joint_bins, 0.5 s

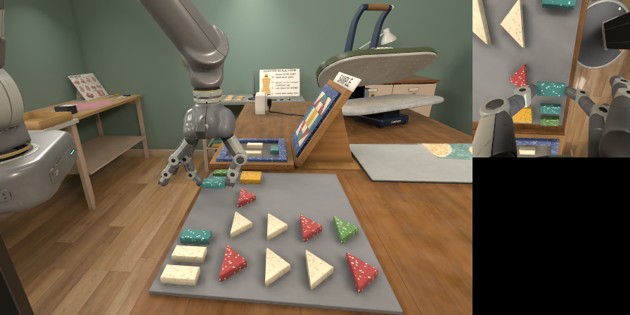R joints 37 21 36 126 -32 45 -154, 478 -30 66, 0 0 -100, -91 41 0, 52, tips 0 -39 176, 30 112 167, 0 36 178, -30 111 167. Torso joints 791. Base. Camera 365 -609 340, 26 89 -36, 95 -30 -4

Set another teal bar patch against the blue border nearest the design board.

87 150 126 86 112 156 156 61 128 128 128 128 128 128 128 128 128 128 128 128 128 128 128 128
